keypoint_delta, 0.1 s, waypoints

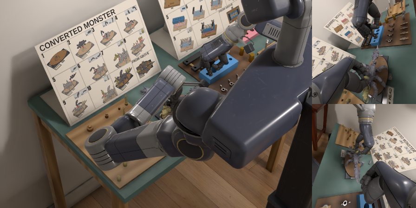R 207 1229 1293, 0 100 0, -98 0 -20, 0, tips 21 44 80, 18 47 124, 6 43 74, -10 40 66, -22 39 59. L 80 1262 1194, -1 100 2, -7 2 -100, 4, tips 15 -36 123, 24 -56 125, 6 -53 124, -10 -43 56, -22 -42 51. Base. Camera 1345, 1 73 68, 100 -1 0

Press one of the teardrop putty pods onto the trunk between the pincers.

R500501502500499500500499500t500500500i500500500m500500501r500500500l501500500 L501498502499500501498500492t502481493i498508497m500508496r500500500l500500500 B500500500
